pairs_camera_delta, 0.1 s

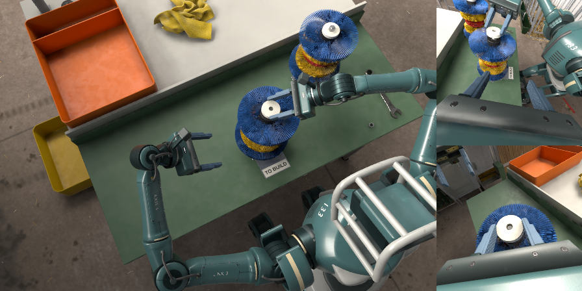R 168 -115 1052, -82 22 53, -6 -95 30, 53. L -18 14 977, 78 -7 63, 31 91 -28, 79. Base. Camera 1279, 0 -29 -96

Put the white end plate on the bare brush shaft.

R: position x=+0 y=+0 z=+1 grip=-10 | L: position x=+0 y=+0 z=+0 | base forward=+0 left=+0 turn_left=+0.0
